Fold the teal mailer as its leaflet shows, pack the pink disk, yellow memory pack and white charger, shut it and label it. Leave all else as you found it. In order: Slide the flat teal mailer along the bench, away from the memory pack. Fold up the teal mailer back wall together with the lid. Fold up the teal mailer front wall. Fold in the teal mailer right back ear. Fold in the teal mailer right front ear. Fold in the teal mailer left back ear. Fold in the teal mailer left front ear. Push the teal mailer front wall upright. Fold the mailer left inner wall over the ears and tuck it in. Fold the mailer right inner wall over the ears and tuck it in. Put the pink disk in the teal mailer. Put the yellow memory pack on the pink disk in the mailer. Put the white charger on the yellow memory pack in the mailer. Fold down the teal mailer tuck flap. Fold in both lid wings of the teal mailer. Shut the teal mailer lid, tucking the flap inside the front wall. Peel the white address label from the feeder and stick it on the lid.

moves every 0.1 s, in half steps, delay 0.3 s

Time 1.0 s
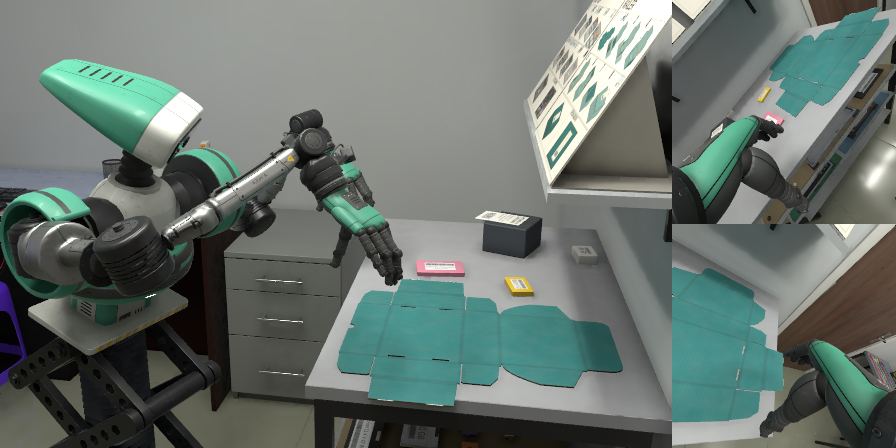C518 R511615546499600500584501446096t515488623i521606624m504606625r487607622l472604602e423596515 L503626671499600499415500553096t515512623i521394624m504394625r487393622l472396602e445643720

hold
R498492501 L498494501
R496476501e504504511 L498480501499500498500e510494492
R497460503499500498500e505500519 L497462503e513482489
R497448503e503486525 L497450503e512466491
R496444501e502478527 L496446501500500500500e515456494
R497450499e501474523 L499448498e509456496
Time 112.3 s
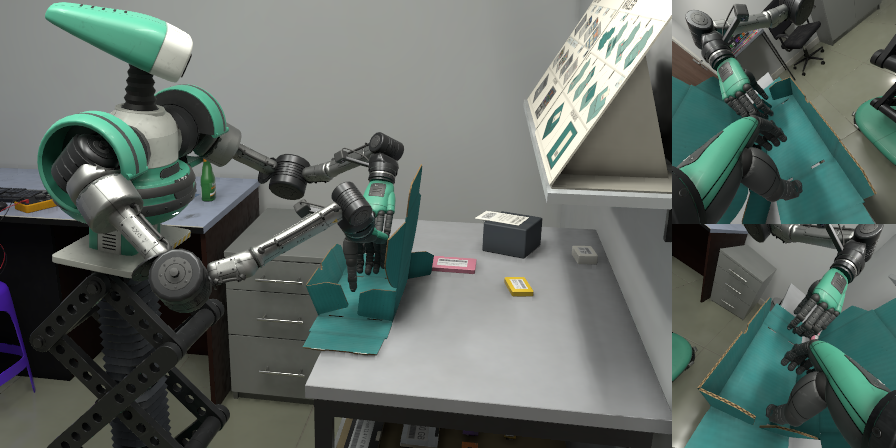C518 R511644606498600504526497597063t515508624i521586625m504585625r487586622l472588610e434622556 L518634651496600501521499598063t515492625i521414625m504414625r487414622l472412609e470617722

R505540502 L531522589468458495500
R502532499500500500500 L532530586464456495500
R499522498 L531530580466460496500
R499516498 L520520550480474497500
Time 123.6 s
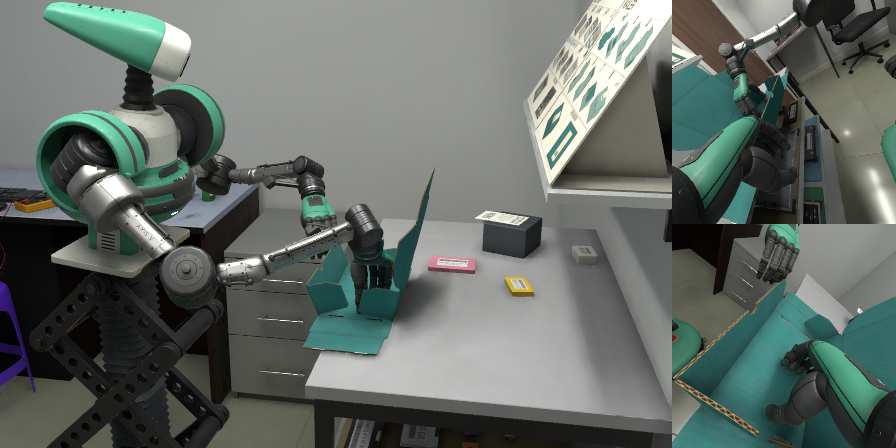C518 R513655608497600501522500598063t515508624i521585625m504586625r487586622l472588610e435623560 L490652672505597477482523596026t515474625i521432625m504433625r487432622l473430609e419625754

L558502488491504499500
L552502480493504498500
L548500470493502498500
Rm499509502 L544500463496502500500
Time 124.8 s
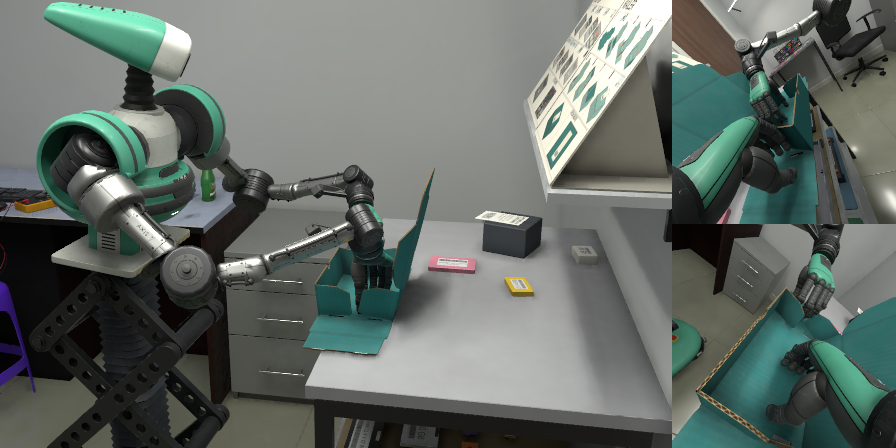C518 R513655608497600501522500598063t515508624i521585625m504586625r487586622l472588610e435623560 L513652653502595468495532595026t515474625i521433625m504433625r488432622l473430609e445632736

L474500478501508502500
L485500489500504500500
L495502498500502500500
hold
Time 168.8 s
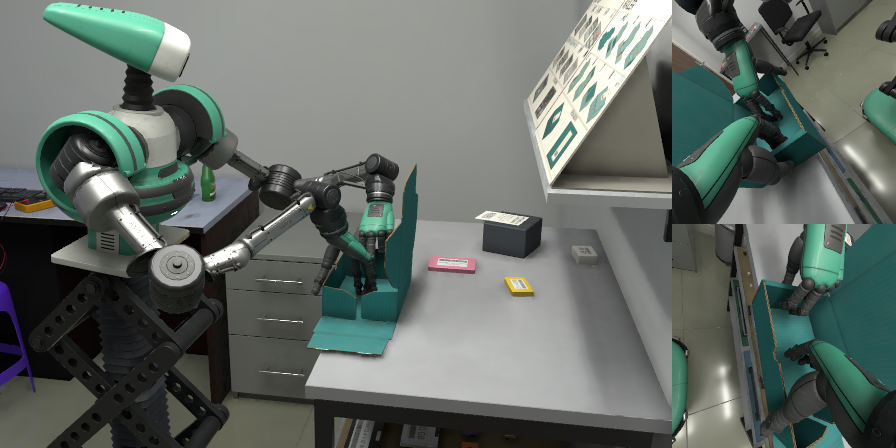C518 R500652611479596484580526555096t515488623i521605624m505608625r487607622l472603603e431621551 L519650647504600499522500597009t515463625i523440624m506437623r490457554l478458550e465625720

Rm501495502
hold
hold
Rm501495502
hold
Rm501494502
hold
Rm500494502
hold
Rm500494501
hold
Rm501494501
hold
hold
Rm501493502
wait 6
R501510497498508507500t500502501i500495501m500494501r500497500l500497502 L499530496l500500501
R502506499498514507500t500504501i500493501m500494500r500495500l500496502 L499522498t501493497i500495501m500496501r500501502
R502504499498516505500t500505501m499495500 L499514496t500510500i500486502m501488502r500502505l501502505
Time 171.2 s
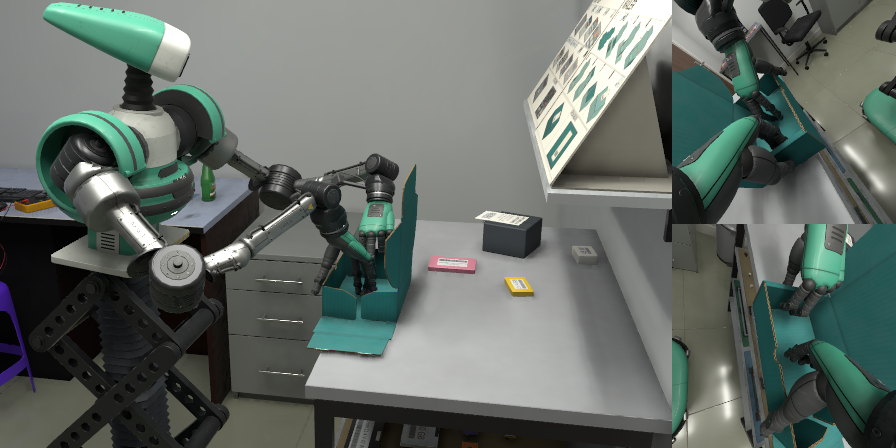C518 R500652611479596484579526555096t515488623i521605624m504606625r487607622l472603603e431621551 L519650647504600499522500597009t515463625i523440624m506437623r490457554l478458550e465625720

R504498499497518503500t500506501m499495500r500496500 L499506496t500523500i501481501m501484502r500503510l502503506
R503482501499518503500t500509503i500497501m499499501r500493500l499499501 L499494498t500524499i500485500m500486501r500502508l501502507
R502462506499518503500t500519504i500492502m500497501e517482504 L499478503t500518499r500501506
R499438509499518503500t501526503i500486502m500494501r500499500l499503499 L499460503t500507499i500497500m500497500r500500504
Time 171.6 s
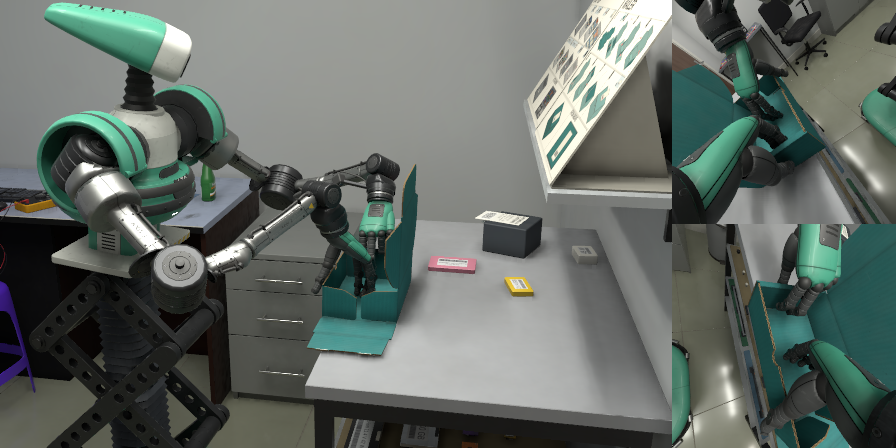C518 R500652612476596486584528547094t515491624i521598625m505601625r487602622l473597606e432621552 L519650646502600499522500597021t515467625i523432626m506430625r490458556l478460553e465625719

R497422508500516500500t501522501m500494500 L498448501t500501500l501500502
R496422500502516493500t500485497i500508498m500501499 L499448496501500502500
R494436485503516486500t499479497 L496456491
R494464462504516473500 L496472480501500502500
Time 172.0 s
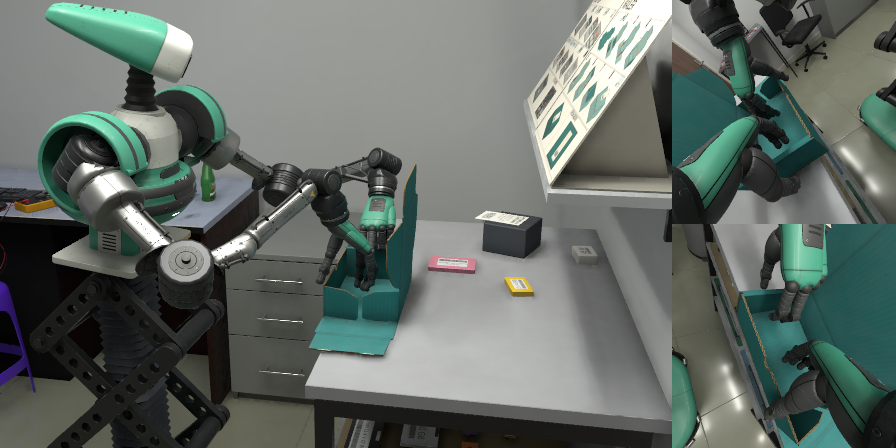C518 R500644613473596489588529536071t515508628i521591627m504598626r487597622l472597606e435618553 L519645646501600500522500598053t515488624i523420625m506419625r490460564l478461558e467623719

R491488443507516458500 L495486470501500504500
R487500434508516450500 L492494464
R488504432507516448500 L492496462501500502500
R491504435507516448500 L492498462501500502500
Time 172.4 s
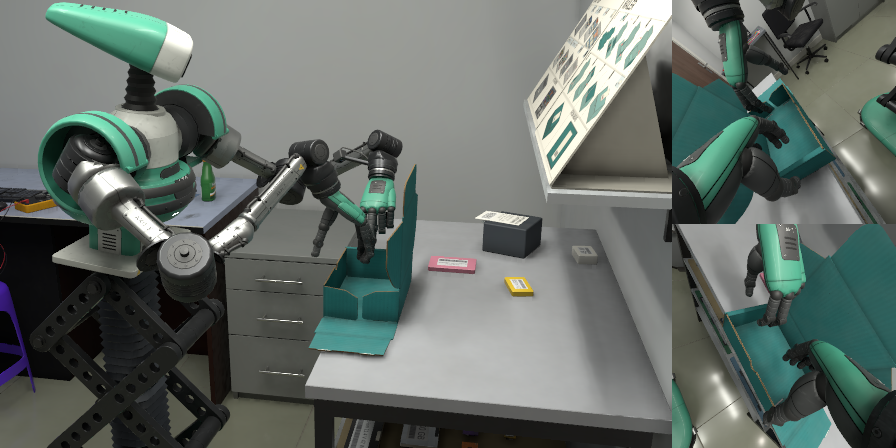C518 R500631610484598493595518526085t515498625i521598625m504598625r487599622l472598606e434615549 L519636645500600500522500598052t515487624i524420625m506419625r490460566l479461560e470620717

R497500439507516448500 L492498464501500504500
R504492445507516448500 L493498466
R510488449507516448500 L493500466503500501500
R512490459505512457500 L495512472503500501500
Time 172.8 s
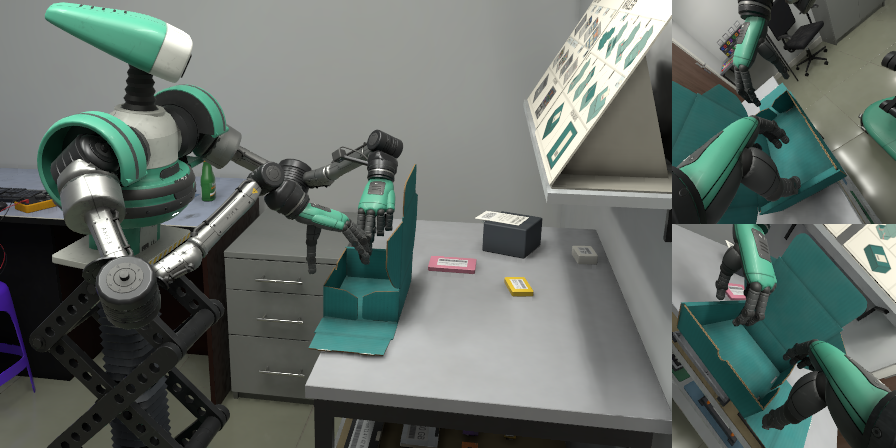C518 R499630594526596500596474512088t515496625i521599625m504598625r487599622l472598606e405620532 L517635635497600501522499598052t515487624i524420625m506419625r490460566l479461560e472619710

R512492470503508469500 L496530478501500502500
R509496484502506482500e478504500 L497552488
L501568497
R500502500 L501574502
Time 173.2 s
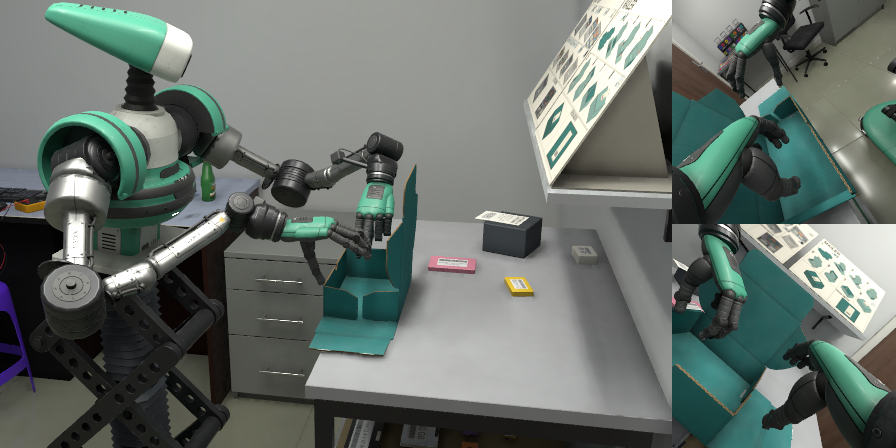C518 R503627584557582500582443501088t515496625i521599625m504598625r487599622l472598606e390622530 L516636629496600503522498597052t515487624i524420625m506419625r490460566l479461560e473620705

L500570500
L499554498
L500534500
L498516501
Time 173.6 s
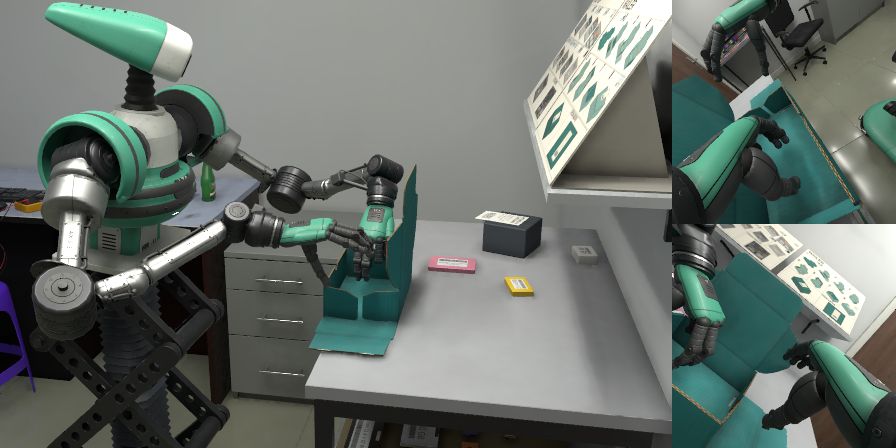C518 R503627583562579499579438499088t515496625i521599625m504598625r487599622l472598606e390622530 L516651628495600503522498597052t515487624i524420625m506419625r490460566l479461560e469624706

L499512503
hold
hold
hold
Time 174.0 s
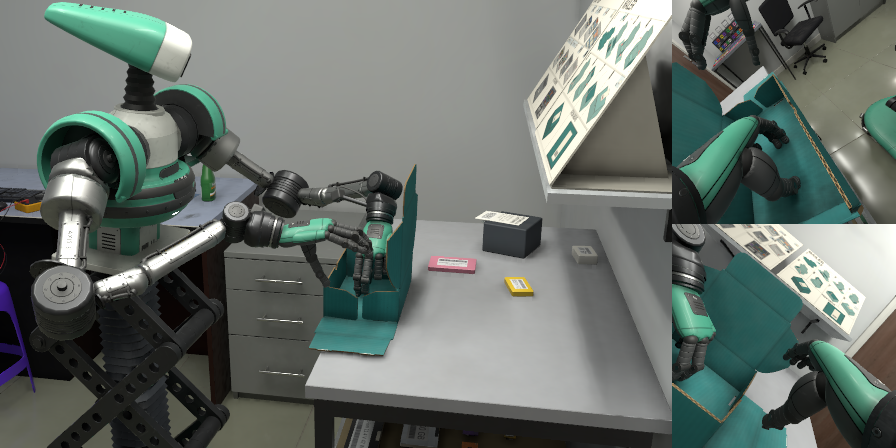C518 R503627582562579499579438499088t515496625i521599625m504598625r487599622l472598606e390622530 L515656628496600502522499597052t515487624i524420625m506420624r490460566l479461560e468626706

R528500493500498500500 Lm500498502
R552502490
R552502490
R542502492 Lt500499501
R538502492 Lm500497502
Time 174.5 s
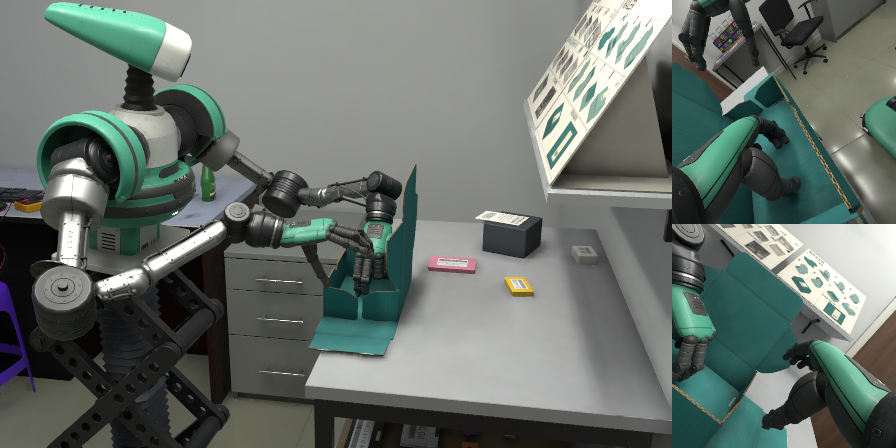C518 R507627582562579499579438500088t515496625i521599625m504598625r487599622l472598606e393623531 L515656628496600502522499598052t515487624i523420625m506421624r490460566l479461560e468626706

R538502492
R538502494
R536504494m500502500 Lm500496502
R533502496
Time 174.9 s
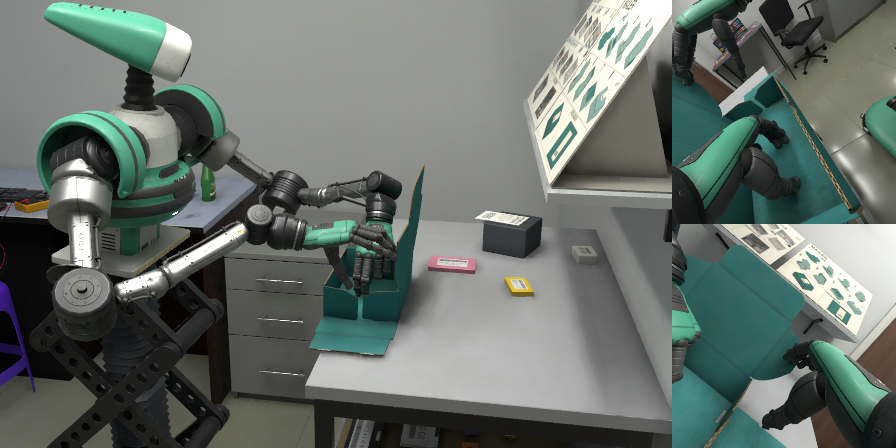C518 R516627580561579499579438500087t515496625i521599625m504598625r487599622l472598606e399624533 L515655628496600502522499598051t515487625i524420625m506421625r490460566l479461560e468626706

R526502496m500503500r501501499
R516502496m500501500 Lt500500499
Rm500499500 Lm500496502
R504500499m500499500
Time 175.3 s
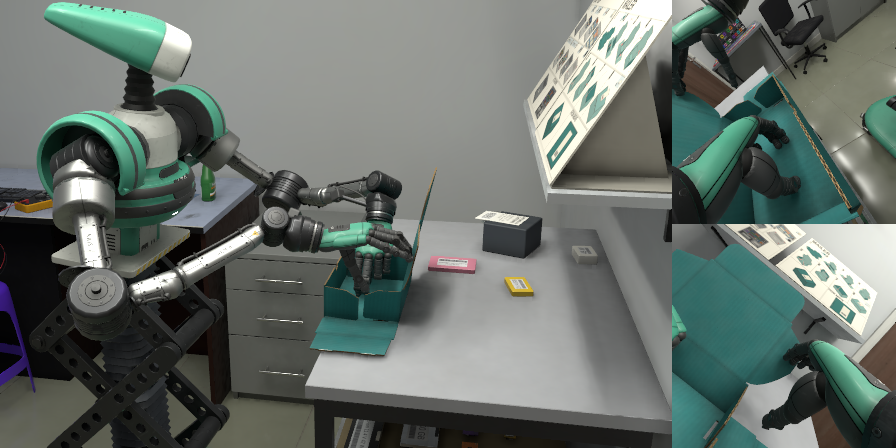C518 R522628579562579499579438500087t515496625i521597625m504598625r487599622l472598606e403624535 L516655628496600502522499598051t515487625i524420625m506421625r490460566l479461560e468626706

Ri500504500r500500501 Lm500495502
R500500500i500504499
R475500501i500505499
R449498503r500499500e459490477 Lm501495502
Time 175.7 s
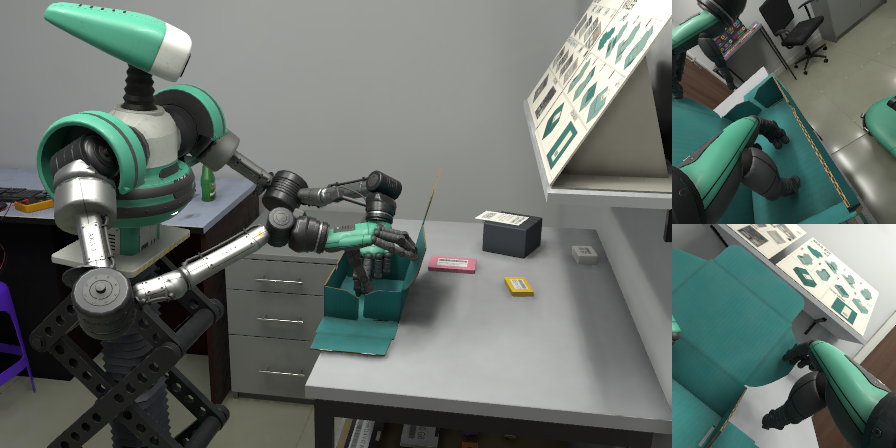C518 R524628579562579499579438500087t515496625i521596626m504599625r488600621l472598606e404625535 L516655628496600501522500598051t515486624i524420625m506420625r490460566l479461560e468626706

R437498503 Lm501495503
R437498497
R442500463501504497500i500498500
R448504432500508496500 Lm501494502
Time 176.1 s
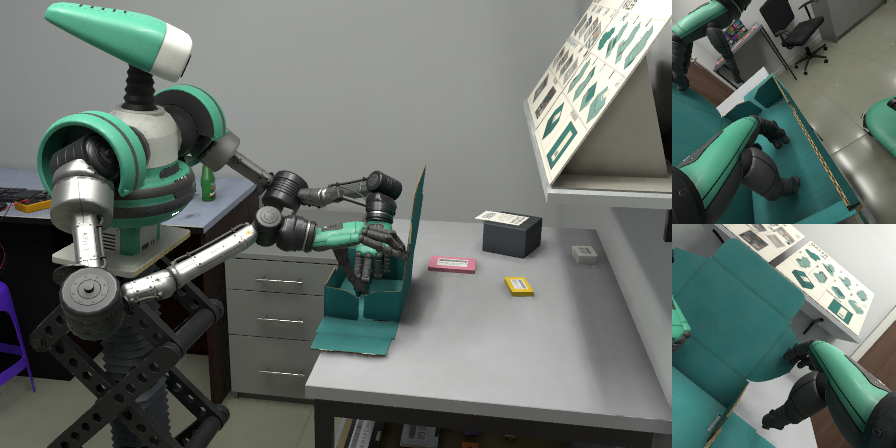C518 R515627579562579499579438500089t515496625i521601625m504599625r488599622l472598606e397623532 L516655628496600501522500598051t515486624i524420625m506420625r490460566l479461560e468626706

R445522438500510496500
R444546462500510496500
R444568490498510494500e433506511
R447580508498510494500
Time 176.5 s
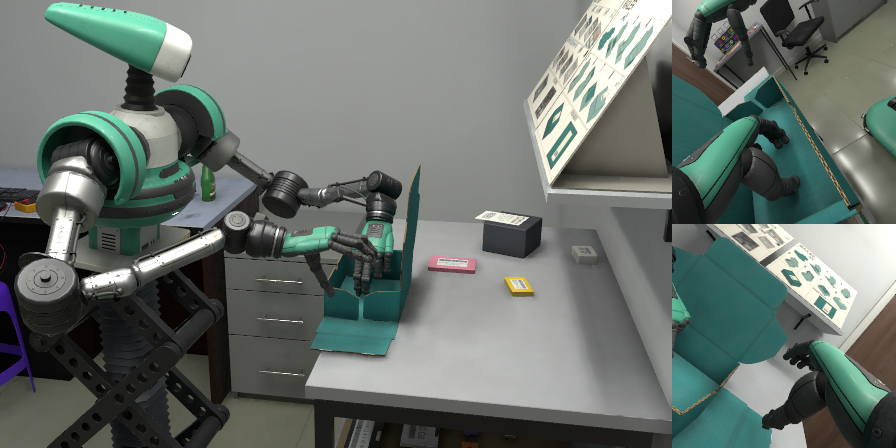C518 R502629568564577496577436496088t515496625i521599625m504599625r488599622l472598606e381616526 L516655628496600501522500598051t515486624i524420625m506420625r490460566l479461560e468626706

R463584510 Lm501493502
R481580505500504500500
R492576501
R500570500e488532530
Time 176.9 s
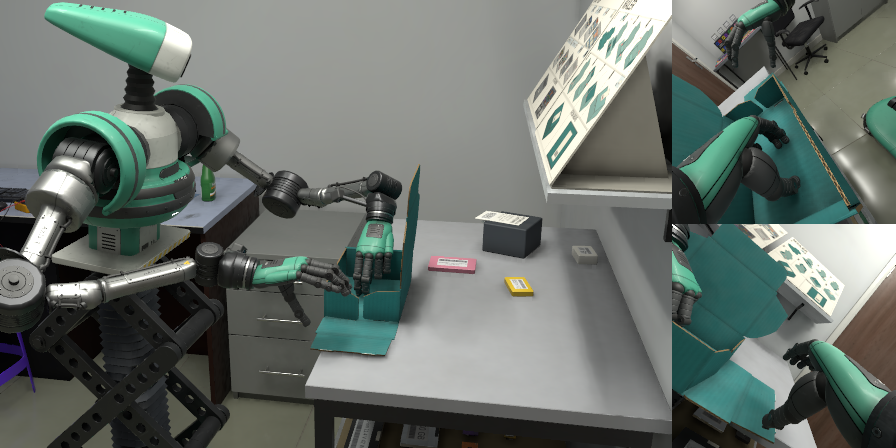C518 R491644568567574492574433492088t515496625i521599625m504599625r488599622l472598606e368620531 L516655628496600501522500598051t515486624i524420625m506420625r490460566l479461560e468626706

R517544495
R534518493
R544504491 Lm500494502
R546500491
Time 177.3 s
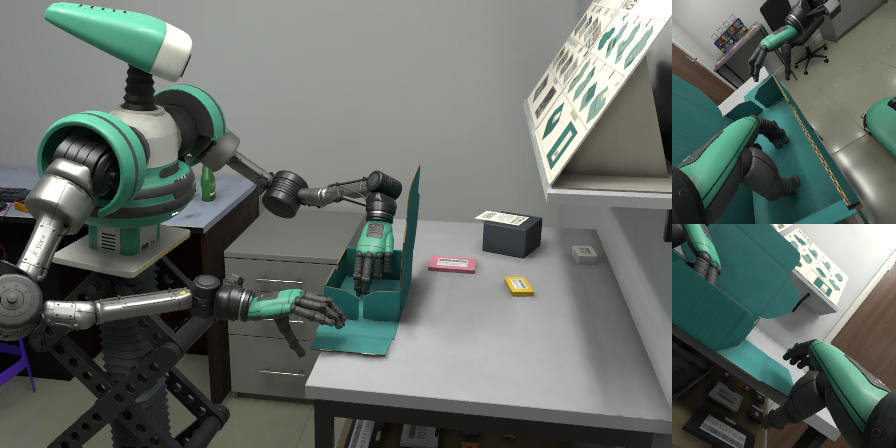C518 R492658568567574491574433491088t515496625i521599625m504599625r488599622l472598606e366628537 L516655628496600501522500598052t515486624i524420625m507420625r490460566l479461560e468626706

R529498493
hold
Lm500493503
hold
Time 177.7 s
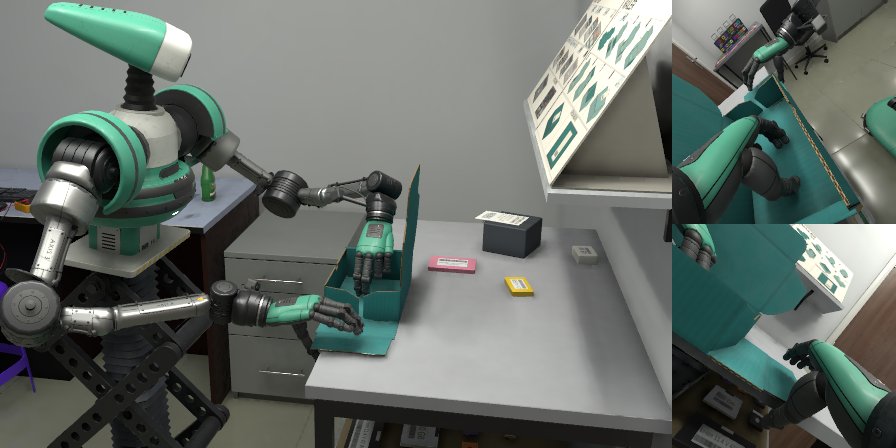C518 R500658566566574491574433491088t515496625i521599625m504599625r488599622l472598606e372631538 L516655628496600501522500598051t515486624i524420625m506420625r490460566l479461560e468626706

hold
hold
R503472497501496504500 Lm501493502
R503442497500492506500
R506428504501490508500
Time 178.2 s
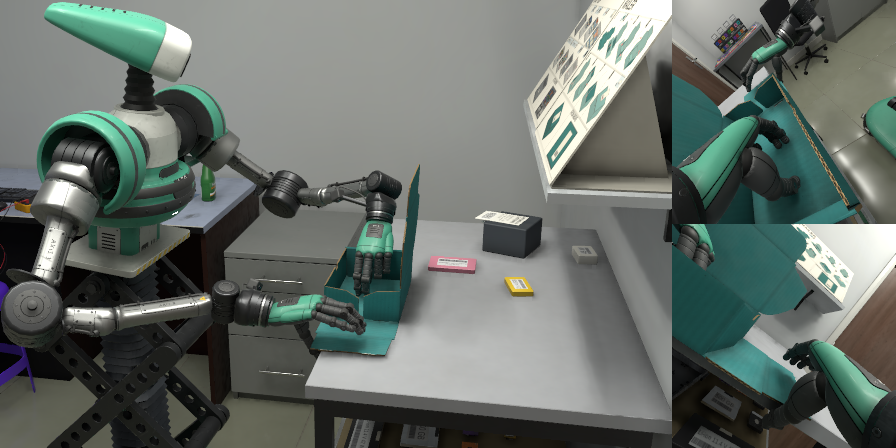C518 R500658566566574491574433491088t515496625i521599625m504599625r488599622l472598606e372630538 L516655628496600501522500598051t515486624i524420625m506420625r490460566l479461560e468626706

R509432512502490510500
R512434519501490513500t500501500
R513436527501490513500
R515442537501488513500t500502500 Lm501493502
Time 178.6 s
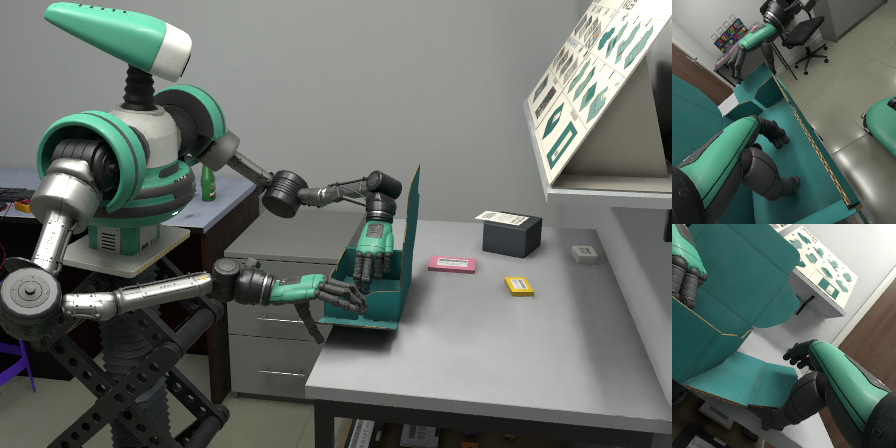C518 R500645567562578496578437495090t515494624i521599625m504599625r488599622l472598606e377620529 L516655628496600501522500598051t515486624i524420625m506420625r490460566l479461560e468626706

R518450545500488511500t500503500
R520458550498488512500e558498501
R522464556499488513500t501504501e566504509
R523472560501490513500e567512519
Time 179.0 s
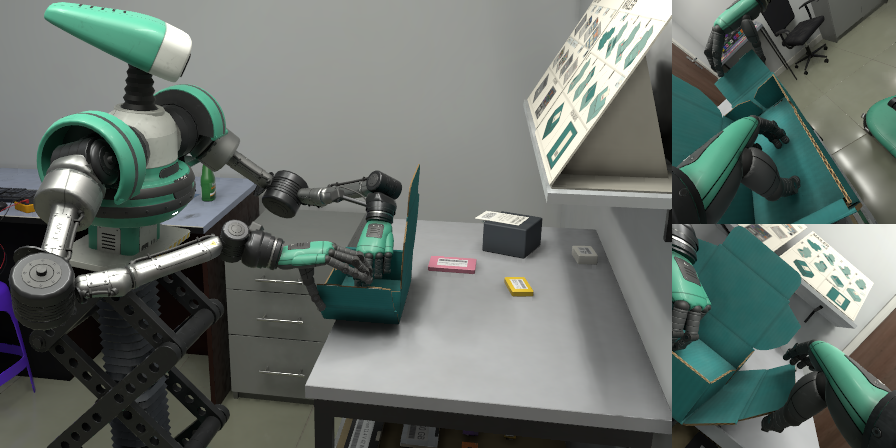C518 R503633575556583501583444502090t515493624i521599625m504599625r488599622l472598606e386615525 L516655628496600501522500598052t515486624i524420625m506420625r490460566l479461560e468626706

R521480558500490511500
R513492538
R505498513501498502500
hold
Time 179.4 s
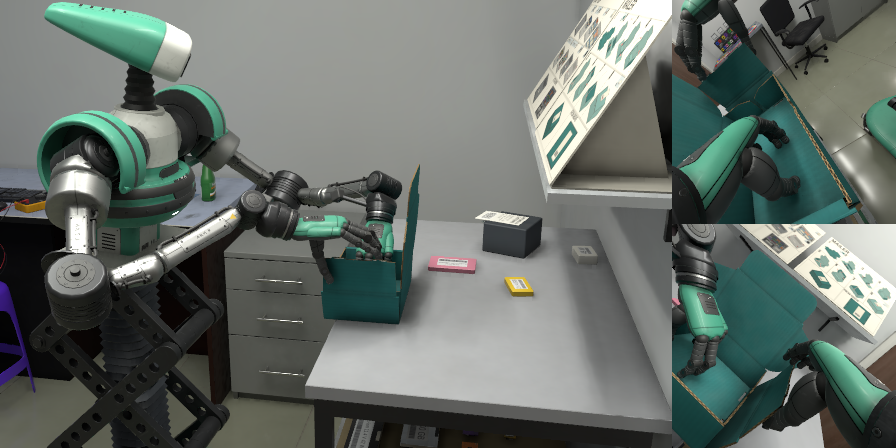C518 R507626588548588504587452509087t515496624i521599625m504599625r488599622l472598606e400616529 L516655628496600501522500598052t515486624i524420625m506419625r490460566l479461560e468626706

R501500497
Rt501500500
hold
Rt500499500
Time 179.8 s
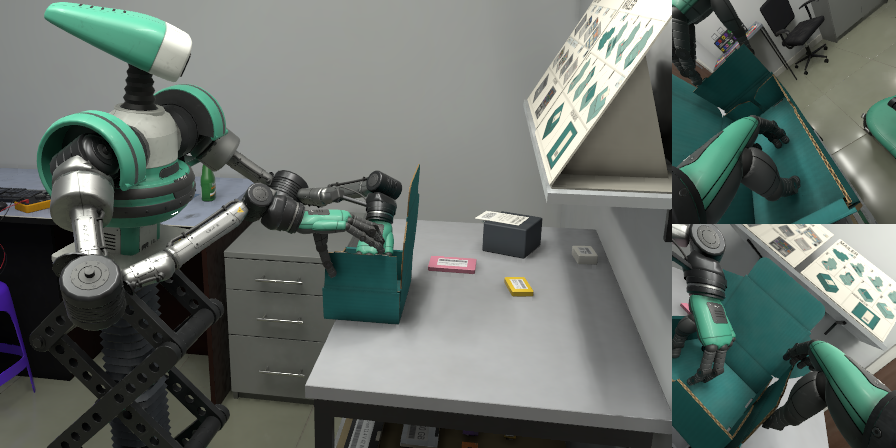C518 R507626590547588505588453510087t515496624i521599625m504599625r488599622l472598606e402617529 L516655628496600501522500598052t515486624i524420625m506419625r490460566l479461560e468626706

Rt500497500i501502500m500501500r500492500l500499500 Lm501493503
Rt500495499i502505500m501504500r500465492l502480505
Rt501494499i502506499m502506500r501446470l506452494
Rt501494499i502505499m502507500r502452453l507444467
Rr502476454l504463450
Ri501501500r501494476l501490459
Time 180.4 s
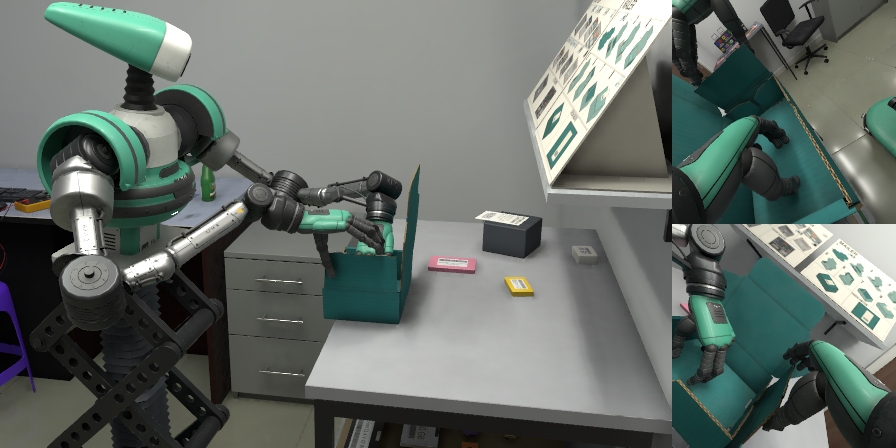C518 R507626590547588505588453510094t514493624i522603625m504601625r488576619l474585610e402617529 L516655628496600501522500598052t515486624i524420625m506420625r490460566l479461560e468626706

Rt502500500l500501483
Rr500500498l500502496
R500498494t501507502i500497501m500497500r500500496l500500498
R495488465501504497500t501512501i500492501m500491500
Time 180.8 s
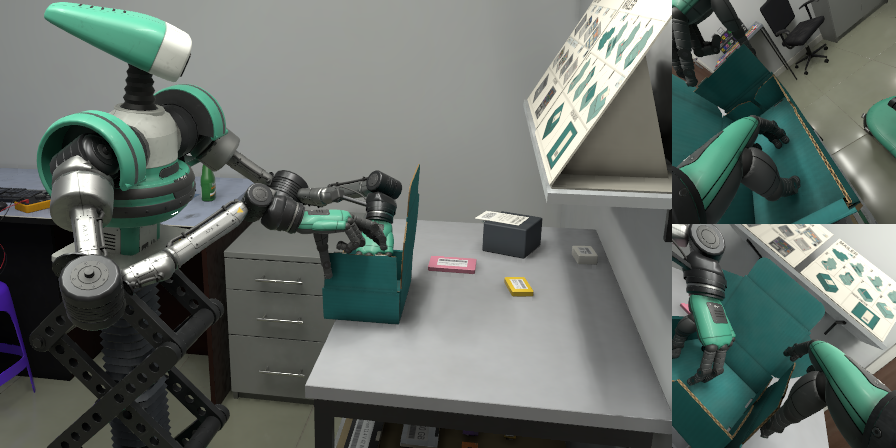C518 R507626590547588505588453510096t514488623i524606624m506606625r490540570l479539563e402617529 L516655628496600501522500598052t515486624i524420625m506420626r490460566l479461560e468626706

R490478437500502496500t500516501i500489501m500488500 Lm501493502
R488482432499490496500t500512500i500488500m500488500
R490490442497476499500t500511500i500489500m500488500
R493498455497464503500t500511500i500489500m500488500
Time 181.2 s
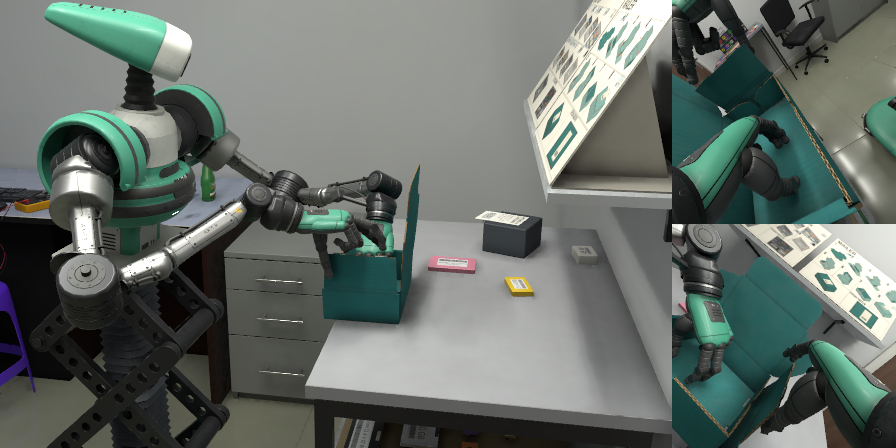C518 R507624585548588505587452508089t515496625i524600626m506601625r490540567l479539560e397613526 L516655628496600501522500598052t515486624i524420625m506420626r490460566l479461560e468626706

R497502465496458506500t500507500i500489500m500488500
R498504468496458506500t500505500i500496500m500495500 Lm500492502
R499504470496458506500t500503500i500495500m500496500e501490497
R498504473496456506500t501507500m500497500r500501499l500500499e512514504
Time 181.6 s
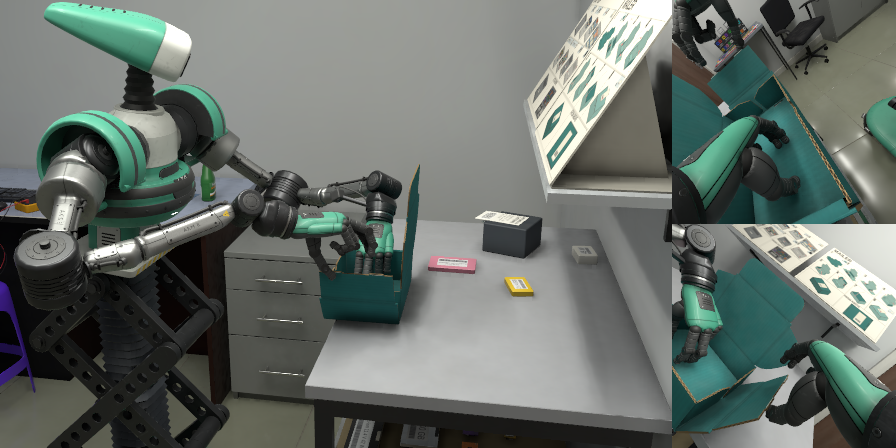C518 R504623574546588512584453527060t515510624i524585626m506586625r490540566l479539560e388599519 L516655628496600501522500598052t515486624i524420625m506420625r490460566l479461560e468626706

R496506474496452506500t500501500m500498500l501500500
R496506469496446506500t501508499i500495499m500495499l500500499 Lm501493502
R498506468496442506500t500498500i500500499m501500500l501500500
R496506469494442507500i500501500r500500501
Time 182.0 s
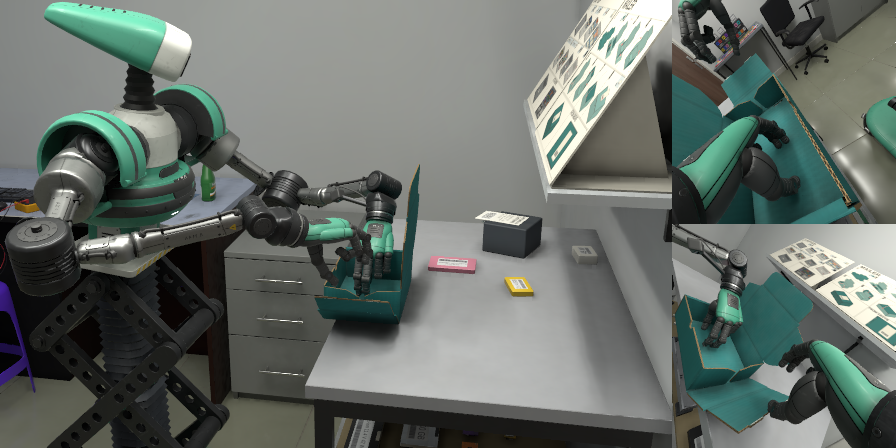C518 R503623568538590521575457550050t515515624i524580626m506580625r490540566l479539560e389598519 L516655628496600501522500598052t515486624i524420625m506419625r490460566l479461560e468626706

R496508469494442507500l500500501
R496510467495442509500m500501500
R494520457494454507500
R491532443493468505500
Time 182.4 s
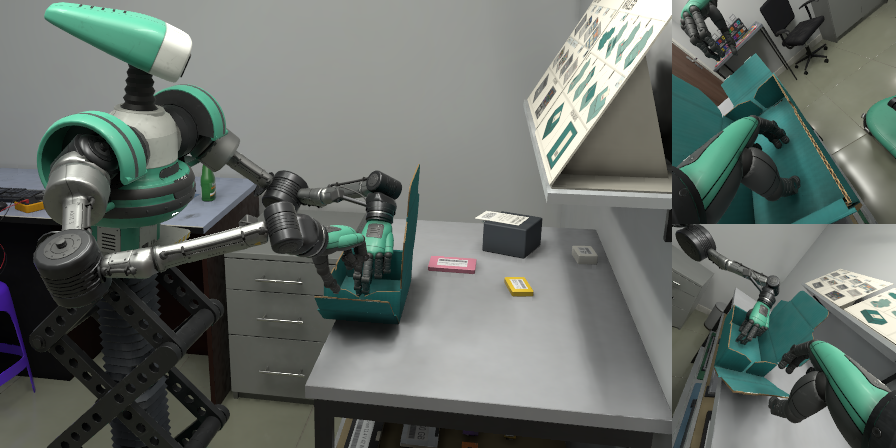C518 R502625561522592532546462580048t515516624i524579625m507579625r490540566l479539559e404605524 L516655628496600501522500598052t515486624i524420625m506420625r490460566l479461560e468626706

R490552442495482504500
R492568452
R495582472
R501586491e501518508
